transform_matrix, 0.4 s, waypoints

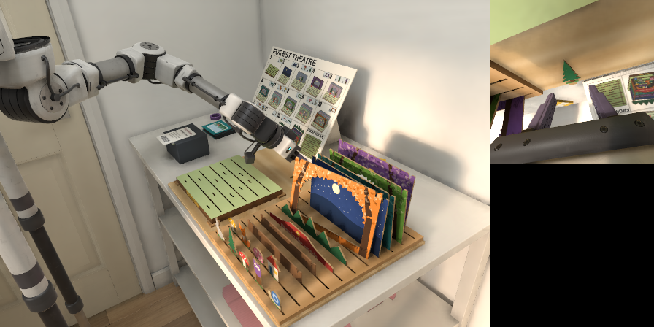R 821 -133 58, 66 -7 -75, 10 99 0, 59. Base. Camera 270 -867 591, 39 77 -50, 86 -50 -9
matrix: -0.746 0.101 0.658 0.821 0.075 0.995 -0.068 -0.133 -0.661 -0.001 -0.750 0.058; gripper: 0.059
base: 0.000 0.000 0.000

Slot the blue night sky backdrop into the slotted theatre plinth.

matrix: -0.747 0.099 0.658 0.821 0.072 0.995 -0.068 -0.132 -0.661 -0.003 -0.750 0.058; gripper: 0.053
